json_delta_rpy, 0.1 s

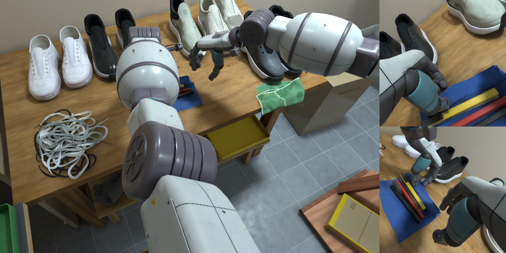R 894 -127 848, 1 16 -99, 90 42 8, 50, tips 22 23 153, 30 93 154, 6 94 154. L 974 40 795, -15 2 -99, -98 11 15, 24, tips 21 -36 153, 30 -81 154, 6 -80 154. Base. Camera 310 221 1495, 50 -25 -83, -43 -90 1

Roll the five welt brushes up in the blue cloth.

{"right": {"grip": 0.43}, "left": {"grip": 0.13, "thumb": {"thumb_x": 0.0, "thumb_y": -4.0, "thumb_z": 0.0}, "index": {"index_x": 0.0, "index_y": 3.0, "index_z": 0.0}, "middle": {"middle_x": 0.0, "middle_y": 3.0, "middle_z": 0.0}}}
